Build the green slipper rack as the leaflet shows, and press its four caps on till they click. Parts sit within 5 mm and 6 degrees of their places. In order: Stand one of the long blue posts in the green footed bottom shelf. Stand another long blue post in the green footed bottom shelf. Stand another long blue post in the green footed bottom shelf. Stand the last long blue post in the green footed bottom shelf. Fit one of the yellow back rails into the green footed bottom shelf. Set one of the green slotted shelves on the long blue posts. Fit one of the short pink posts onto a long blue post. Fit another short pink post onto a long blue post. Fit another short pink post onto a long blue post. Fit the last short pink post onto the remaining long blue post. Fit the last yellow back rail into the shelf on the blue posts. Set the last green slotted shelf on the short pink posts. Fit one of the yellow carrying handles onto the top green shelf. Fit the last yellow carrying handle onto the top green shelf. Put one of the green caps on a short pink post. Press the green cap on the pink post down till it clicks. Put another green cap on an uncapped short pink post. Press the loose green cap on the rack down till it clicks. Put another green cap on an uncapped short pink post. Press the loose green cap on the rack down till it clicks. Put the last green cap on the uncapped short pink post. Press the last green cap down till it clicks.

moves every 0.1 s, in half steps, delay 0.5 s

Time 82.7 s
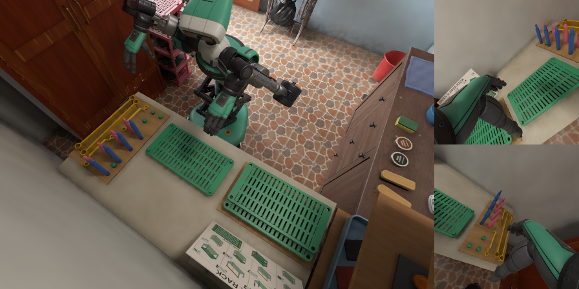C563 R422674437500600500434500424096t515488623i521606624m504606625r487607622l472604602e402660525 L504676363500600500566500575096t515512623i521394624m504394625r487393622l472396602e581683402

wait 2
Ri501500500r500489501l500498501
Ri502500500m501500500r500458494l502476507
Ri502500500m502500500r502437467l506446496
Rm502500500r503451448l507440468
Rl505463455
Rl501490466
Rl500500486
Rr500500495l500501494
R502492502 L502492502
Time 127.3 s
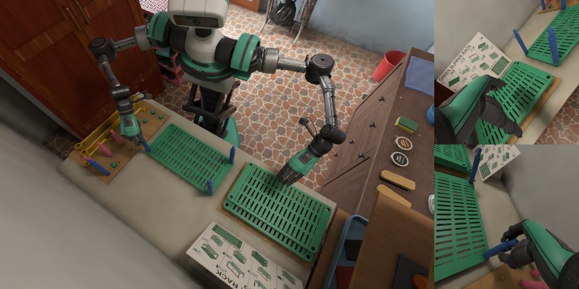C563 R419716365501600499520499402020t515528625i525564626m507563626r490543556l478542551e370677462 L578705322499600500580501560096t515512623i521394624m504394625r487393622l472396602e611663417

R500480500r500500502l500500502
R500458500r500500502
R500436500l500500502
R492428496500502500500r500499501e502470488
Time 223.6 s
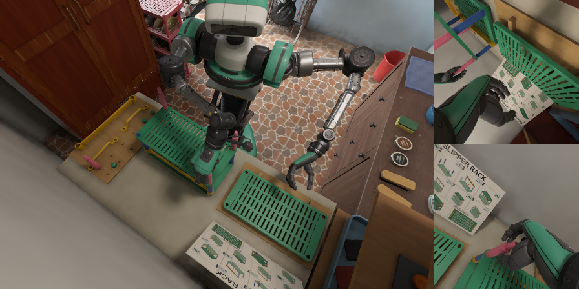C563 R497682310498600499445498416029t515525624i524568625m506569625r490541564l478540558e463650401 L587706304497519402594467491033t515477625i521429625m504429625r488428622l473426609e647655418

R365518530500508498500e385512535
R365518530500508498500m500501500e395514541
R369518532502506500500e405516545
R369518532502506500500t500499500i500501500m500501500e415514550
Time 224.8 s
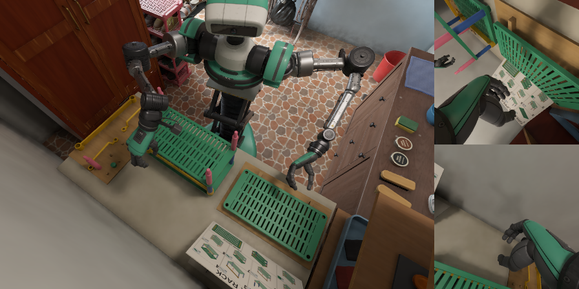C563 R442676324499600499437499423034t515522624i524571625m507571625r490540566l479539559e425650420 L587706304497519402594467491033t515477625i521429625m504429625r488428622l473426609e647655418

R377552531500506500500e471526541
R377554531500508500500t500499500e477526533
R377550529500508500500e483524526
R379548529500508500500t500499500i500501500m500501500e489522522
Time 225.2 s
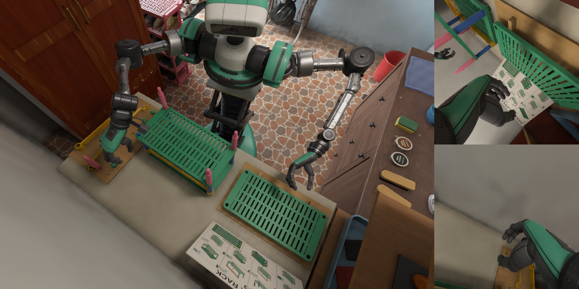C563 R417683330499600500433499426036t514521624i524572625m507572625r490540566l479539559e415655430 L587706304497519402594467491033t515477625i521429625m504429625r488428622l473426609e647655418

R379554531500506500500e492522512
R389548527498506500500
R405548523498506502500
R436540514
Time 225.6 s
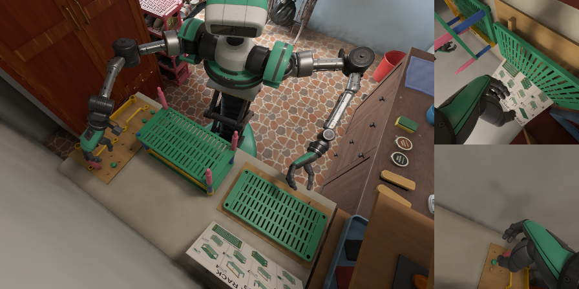C563 R392694336500600500430500429038t515521624i524573625m507573626r490540566l479539559e409660438 L587706305497519402594467491033t515477625i521429625m504429625r488428622l473426609e647655418

R468532507500502502500
R492522502
hold
hold
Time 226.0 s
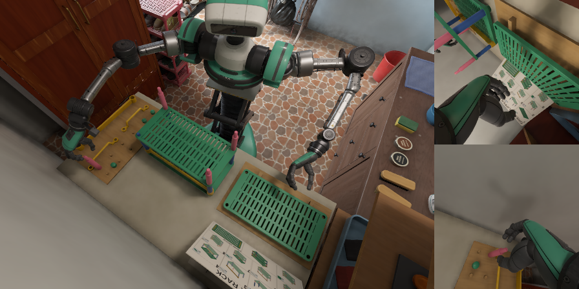C563 R368704341501600500427501432039t515520624i524574625m507574626r490540566l479539559e407664440 L587706305497519402594467491033t515477625i521429625m504429625r488428622l473426609e647655418

hold
R500512500
R502526500t500501500m500499500
R502544500t500500501i500499500
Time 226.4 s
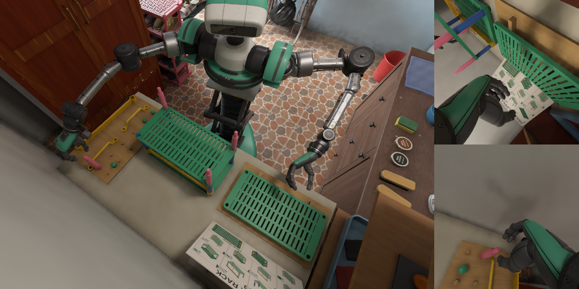C563 R359711343500600500426500433039t515520624i524574625m507574626r490540566l479539559e408667440 L587706304497519402594467491033t515477625i521429625m504429625r488428622l473426609e647655418

R502554500t500502500i500498500m500498500
R502560500t500504499m500498499
R500556500t501510498i499496499m499495498r500501498l500500498
R500546500t500501500i499500500m500499500r500500501l500500501
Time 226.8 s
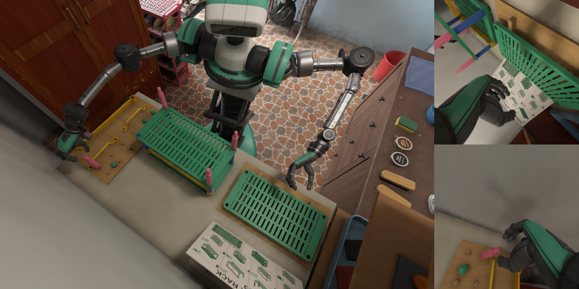C563 R359713343500600500425500433039t515520624i524574625m507574626r490540566l479539559e407668440 L587706304497519402594467491033t515477625i521429625m504429625r488428622l473426609e647655418

R500536500t500505500i500497500m500497500r500500499l500500499
R500518500t499497501i500500501m500501501r500500501l500500501
R500508500t500504500i500498500m500498500
Rt500496500i501500500m500501500
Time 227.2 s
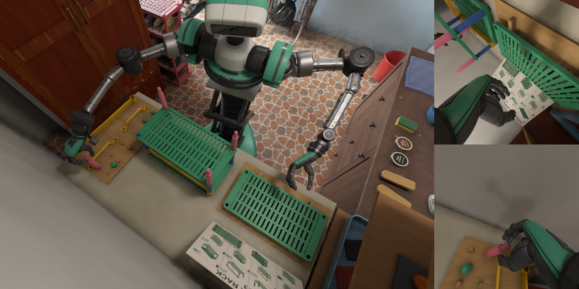C563 R360724343500600500425500433034t515523624i524572625m507572625r490540566l479539559e407672440 L587706304497519402594467491033t515477625i521429625m504429625r488428622l473426609e647655418

Rt500501500i500497500m500498500
Rt500503500i500496500m500496500
Rt500503500i500496500
Rt500503500i500495500m500496500
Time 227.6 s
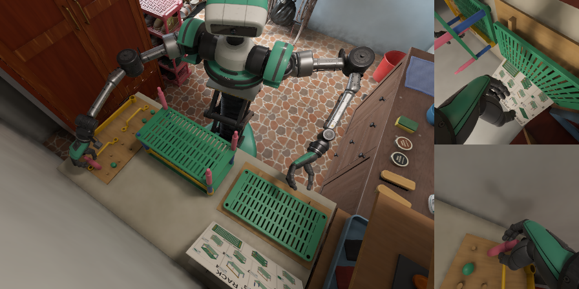C563 R360730343500600500426500433029t515526624i523570625m506570625r490540565l479539559e408675440 L587706304497519402594467491033t515477625i521429625m504429625r488428622l473426609e647655418

Rt500503500i500496500m500496500
Ri500495500m500496500
Rt500498500i500499500m500496500
Rt499500500m499500500
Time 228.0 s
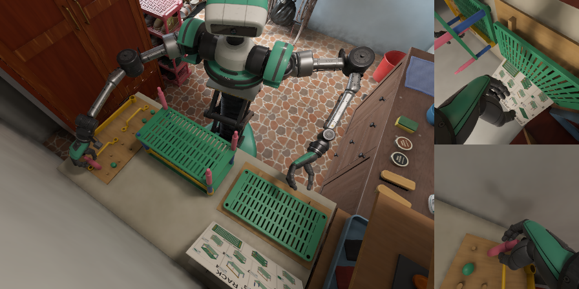C563 R360730343500600500426500433024t515528624i524567625m506567625r490540566l479539559e408675440 L587706304497519402594467491033t515477625i521429625m504429625r488428622l473426609e647655418

Rt501509498i499496499m500498499r500500499l500500499
Rt501518495i499492497m500495497r500500497l500500497
Rt501515496m500494497l501500497
Ri499492497m500493497r500500497
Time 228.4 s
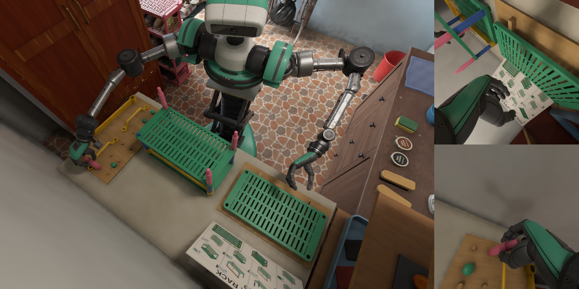C563 R360730343500600500426500433018t515529624i524563626m506562625r490540566l479539559e408675440 L587706304497519402594467491033t515477625i521429625m504429625r488428622l473426609e647655418

Rt502514496r500500497l501501498
Rt502515496i498492498l500500498
Rr500500497l500500498
Rt502516495m499493497l500500498
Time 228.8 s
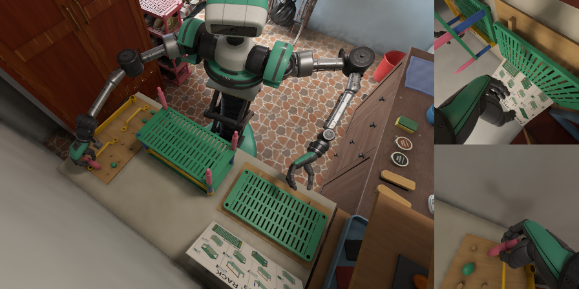C563 R360730343500600500426500433016t515531624i524562625m506562625r490540564l479539558e408675440 L587706304497519402594467491033t515477625i521429625m504429625r488428622l473426609e647655418

R500492500i499491497r500501497l500501498e500490500
R500480500l500501498
R504464502
R512450504500498500500t502516495m500492497r499501498l500501499
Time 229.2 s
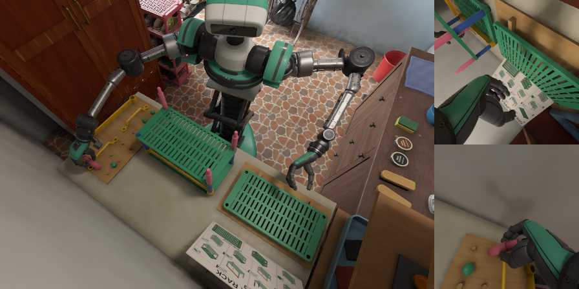C563 R360730343500600500426500433015t515531624i524562625m507561624r490540561l479540555e408675440 L587706304497519402594467491033t515477625i521429625m504429625r488428622l473426609e647655418

R530438513500492500500i498490497l500501499
R557430522500484500500t502517494r499501499
R581426530500478498500t502518494m500492497r500502499
R595420537500476498500t502520493i498489496m500491496
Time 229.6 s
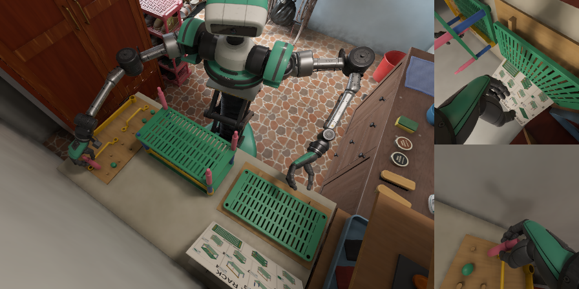C563 R360728343500600500426500433015t515531624i524562625m506561624r491541558l479541552e408674440 L587706304497519402594467491033t515477625i521429625m504429625r488428622l473426609e647655418

R601418539502474500500e486472562
R603416539502472500500
R603416537502472498500
R603418537500472498500
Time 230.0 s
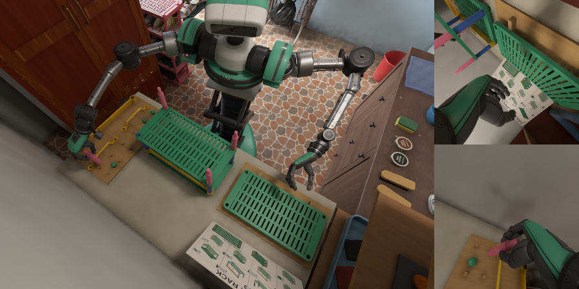C563 R368715346499600500430499428015t515531624i524562625m506561625r490542556l478542551e405670446 L587706304497519402594467491033t515477625i521429625m504429625r488428622l473426609e647655418

R603418537500472498500
R601418537502472498500
R593426535502474498500
R577444528502480500500
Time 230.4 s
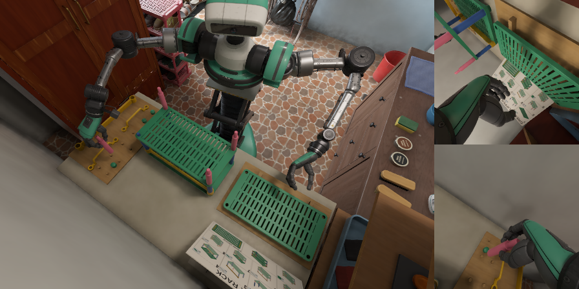C563 R387699353499600500444499417015t515532624i524562625m506561625r490543556l478542551e402665458 L587706304497519402594467491033t515477625i521429625m504429625r488428622l473426609e647655418

R553470519502486500500
R528496509500492498500
R510510504500496498500
R502510502
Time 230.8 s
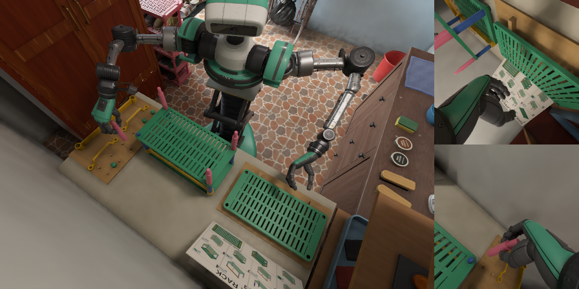C563 R407683361499600500460499408015t515532624i524562625m506561625r490543556l478542551e401662463 L587706304497519402594467491033t515477625i521429625m504429625r488428622l473426609e647655418

hold
hold
hold
R506506502500500498500
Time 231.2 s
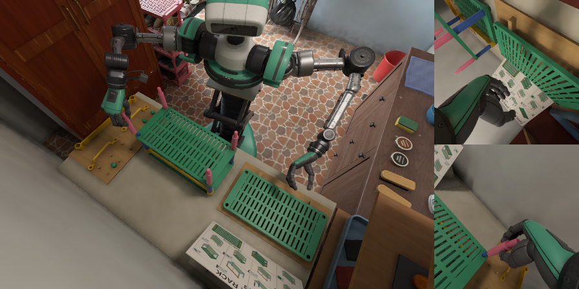C563 R417678364499600499468499405015t515532624i524562625m506561625r490543556l478542551e402660464 L587706304497519402594467491033t515477625i521429625m504429625r488428622l473426609e647655418

R512512504
R512520504500500498500t503520493
R508524504
R502526502e498504512
R500522500e500498508
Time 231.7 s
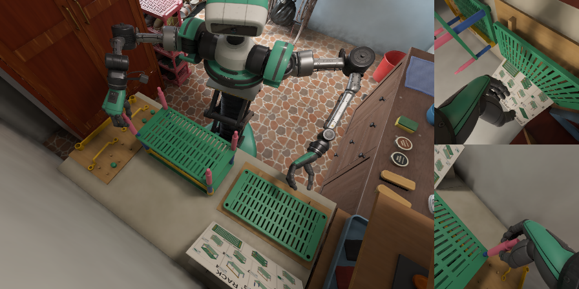C563 R417679364500600500469500405015t515532624i524562625m506561625r490543556l478542551e401660465 L587706304497519402594467491033t515477625i521429625m504429625r488428622l473426609e647655418

R500512500
R500504500
hold
hold
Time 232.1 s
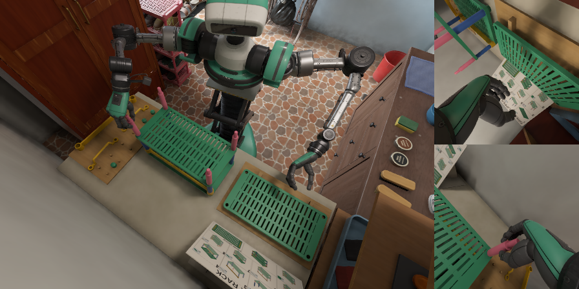C563 R419683365501600500469500405015t516532624i524562625m506561625r490543556l478542551e401662466 L587706304497519402594467491033t515477625i521429625m504429625r488428622l473426609e647655418

hold
Rt501510497i499494498m500496498
Rt500501500i500500501m500499500
Rt500499500i500501500m500501500
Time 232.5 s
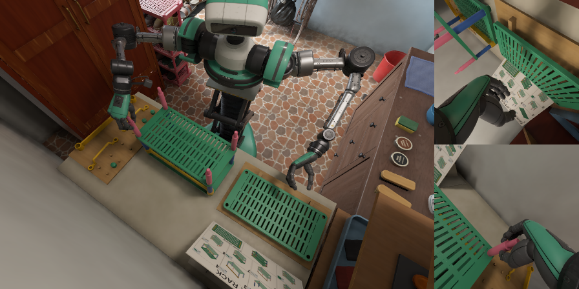C563 R419686365501600499469500405015t516532624i524562625m506561625r490543556l478542551e401661467 L587706305497519402594467491033t515477625i521429625m504429625r488428622l473426609e647655418

Rt500499500i500501500m500502500
Rt500498500i500502500m500502500
Rt500498500i500503500m500503500
Rt500496500i500505500m500505500r500498504l500498502
Rl501497503
Ri499502500r500498507l501498505
Rr500500504
R500492500r500500504
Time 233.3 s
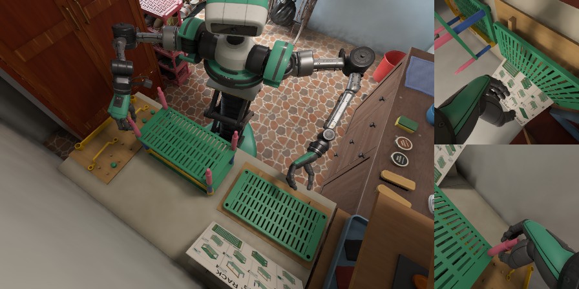C563 R419686365501600500469500405020t516529624i524564626m507563625r490543556l478542551e401661467 L587706304497519402594467491033t515477625i521429625m504429625r488428622l473426609e647655418

R500480500l500500502
R500458500m500501501r500500502
R502434500r500500502l500500502
R502418502
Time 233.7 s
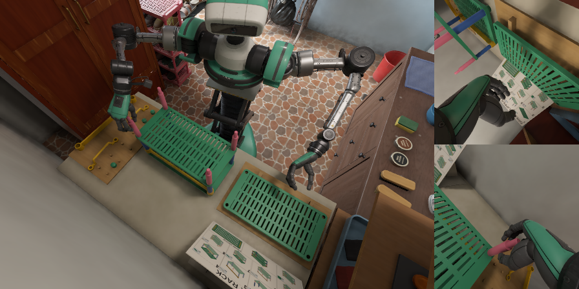C563 R419686365501600500469500405028t515525624i524569626m507568625r490541560l479539554e401661467 L587706304497519402594467491033t515477625i521429625m504429625r488428622l473426609e647655418

R500410502r500499501l500500501
R488432510500508500500m500499500
R469472523500524500500
R443520540500542500500
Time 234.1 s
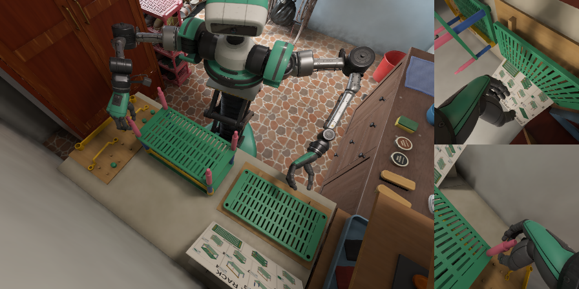C563 R419682365501600500469500405028t515525624i523569626m507569625r490541564l479539558e401661466 L587706304497519402594467491033t515477625i521429625m504429625r488428622l473426609e647655418

R423550554500556500500
R412568562500564498500
R410576564502566498500
R412576564502566500500
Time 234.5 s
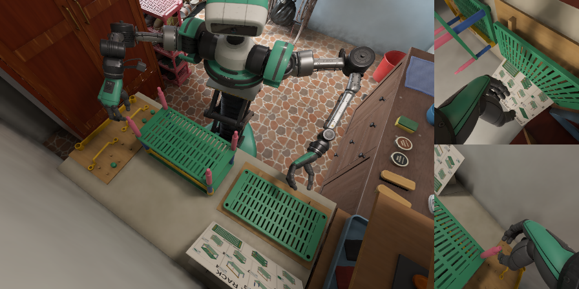C563 R418666366501600499467500406029t515525624i523569626m507569626r490540566l478539559e402656462 L587706304497519402594467491033t515477625i521429625m504429625r488428622l473426609e647655418

R416580562502568502500
R418584558502568502500t500501500i500499500
R423592554502568500500
R427598552502566500500
